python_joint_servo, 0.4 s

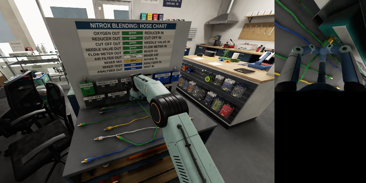R joints -1 42 49 -7 54 76, 730 -12 63, 40 -9 -91, 27 -94 21, 0, tips 0 -6 134, 7 3 129, -2 10 135. Torso joints 149. Base. Head -17 32. Camera 65 183 562, 81 -25 -52, -30 -95 0
arm.servo_j([-0.019, 0.736, 0.851, -0.129, 0.948, 1.325])
arm.gripper.move(0.000)
arm.move_thumb(0.000, -0.006, 0.134)
arm.move_index(0.007, 0.003, 0.129)
arm.move_middle(-0.002, 0.010, 0.135)
torso.move(0.149)
base.move(0.000, 0.000, 0.000)
head.move(-0.303, 0.553)

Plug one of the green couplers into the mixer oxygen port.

arm.servo_j([-0.018, 0.710, 0.898, -0.130, 0.926, 1.328])
arm.gripper.move(0.036)
arm.move_thumb(0.000, -0.027, 0.133)
arm.move_index(0.023, 0.013, 0.132)
arm.move_middle(-0.022, 0.017, 0.132)
